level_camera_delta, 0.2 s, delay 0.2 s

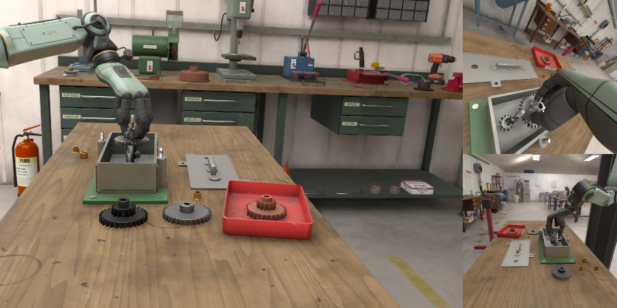R -229 260 1116, 0 100 0, 76 0 -65, 26, tips 21 32 148, 30 78 149, 8 77 150, -13 52 67. Base. Camera 364, 1 26 96, 100 -6 0

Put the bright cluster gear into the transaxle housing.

R500513499500500500485t502535487i497483494m500483493r500500500 B500500500
